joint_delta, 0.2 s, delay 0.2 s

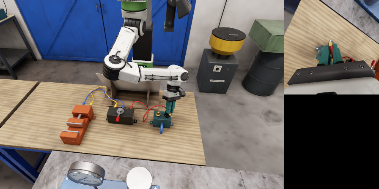R joints 12 84 -107 120 -126 90 71, 665 237 180, 43 -4 -90, 58 -75 31, 14. Torso joints 588. Base. Camera 1309 154 900, -73 -9 -68, -11 99 -1

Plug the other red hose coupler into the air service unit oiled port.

R386508441555565640799486 B500500500
